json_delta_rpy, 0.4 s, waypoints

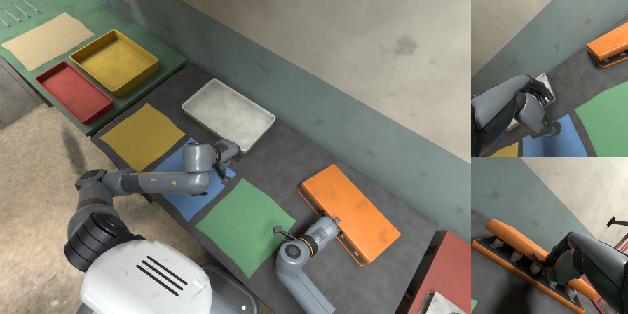R 506 -206 69, 54 -22 -81, 74 -33 58, 0, tips 17 38 123, 24 52 125, 6 54 124, -14 43 56. L 464 161 185, 1 0 -100, -100 6 -1, 49, tips 17 -14 124, 26 -79 125, 6 -79 125, -13 -40 67. Base. Camera 133 -75 977, 40 26 -88, 54 -84 0

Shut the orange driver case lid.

{"right": {"position": {"x": -2.3, "y": 1.0, "z": -7.1}, "rotation": {"roll": -0.3, "pitch": -0.8, "yaw": 0.0}, "thumb": {"thumb_x": 0.9, "thumb_y": 10.2, "thumb_z": -3.3}, "index": {"index_x": -1.0, "index_y": -8.4, "index_z": -3.3}, "middle": {"middle_x": 0.0, "middle_y": -3.0, "middle_z": -2.0}, "ring": {"ring_x": 0.2, "ring_y": 0.1, "ring_z": 0.0}}, "left": {"position": {"x": -0.3, "y": -0.1, "z": -0.1}, "thumb": {"thumb_x": 0.2, "thumb_y": -0.6, "thumb_z": 0.0}, "index": {"index_x": -0.2, "index_y": -0.2, "index_z": 0.0}, "middle": {"middle_x": 0.0, "middle_y": 0.7, "middle_z": -0.1}, "ring": {"ring_x": -0.1, "ring_y": 0.0, "ring_z": 0.1}}, "base": {"forward": 0.1, "left": 0.0, "turn_left": 0.0}}
